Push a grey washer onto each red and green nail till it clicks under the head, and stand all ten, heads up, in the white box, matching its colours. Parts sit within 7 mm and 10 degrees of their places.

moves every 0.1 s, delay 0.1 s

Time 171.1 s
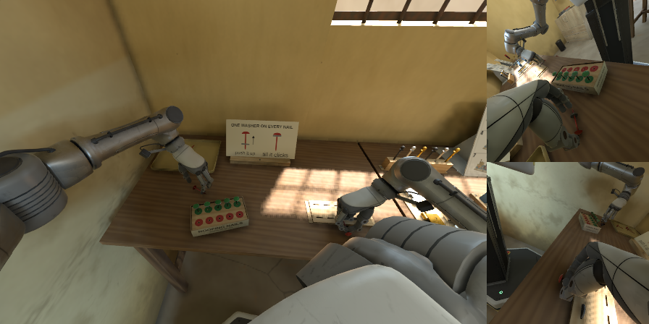C543 R579631316497596471400500509000t519545622i519557623m507548570r489545561e634589249 L456625356500600500409500542055t513485634i526413636m507413635r489457571e409554291 E466543

Rt500506497 L500510498500506500500
Rt500506497 L499513498500506500500
Rt500506497 L499511498501504500500
Rt500506497 L500507498
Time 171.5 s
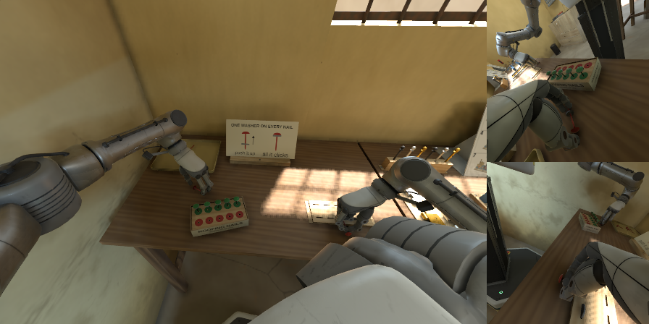C543 R579631316497596471400500509000t519545622i519557623m507548570r489545561e634589249 L456629356500600500413500549055t513485634i526413636m507413635r489457571e413557292 E466543

Rt500506497 L500503498
Rt500506497
Rt500506497
Rt500506497
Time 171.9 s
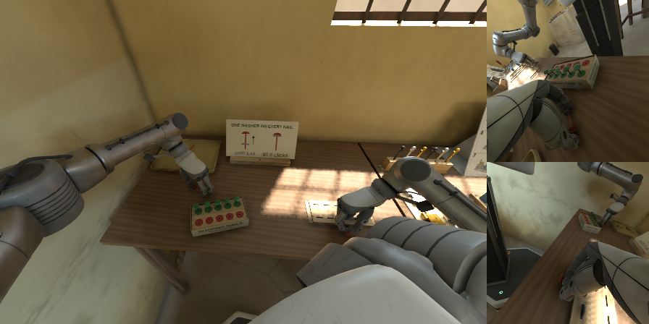C543 R579631316497596471400500509000t519545622i519557623m507548570r489545561e634589249 L456632356500600500414500550055t513485634i526413636m507413635r489457571e413559292 E466543

Rt500506497
Rt500506497
Rt500506497 Lt501494500i500504500m500504500
Rt500506497 Lt501493500i500505500m500505500e505498503
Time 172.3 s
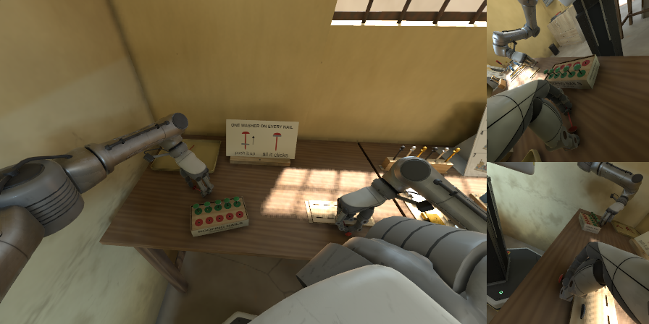C543 R579631316497596471400500509000t519545622i519557623m507548570r489545561e634589249 L456632356500600500414500550055t513485634i526414636m507413635r489457571e413559292 E466543

Rt500506497 L501499498i500505500m500505500
Rt500506497 Lt501495500i500506500m500505500
Rt500506497 Lt501496500i500506500m500505500
Rt500506497 Lt501496500i500506500m500505500
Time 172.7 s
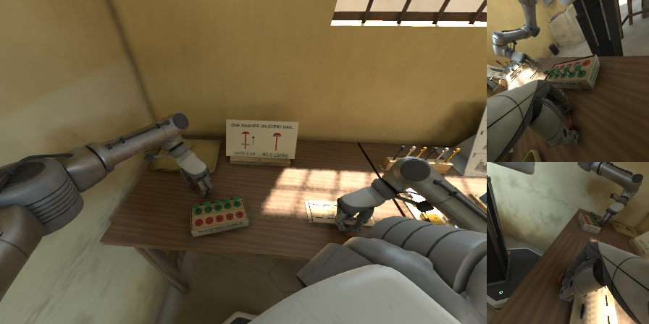C543 R579632316497596471400500509000t519545622i519557623m507548570r489545561e634589249 L456632356500600501414499550041t514477634i526420636m507420635r489457571e414558292 E466543

Rt500506497 Lt501496500i500506500m500505500
Rt500506497 Lt501496500i500506500m500505500
Rt500506497 Lt501496500i500506500m500505500
Rt500506497 Lt501496500i500506500m500505500
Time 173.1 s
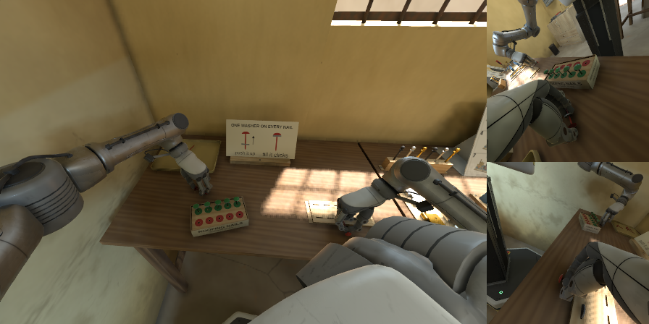C543 R579632316497596471400500509000t519545622i519557623m507548570r489545561e634589249 L456632356500600500414500550031t515473634i526427636m507425635r489457571e414558292 E466543

R500499500t500506497 Lt501495500i500506500m500505500
R500499501t500506497 Lt501495500i500506500m500505500
R500499503t500506497 Lt501495500i500506500m500505500
R500499506t500506497 Lt501495500i500507500m500505500
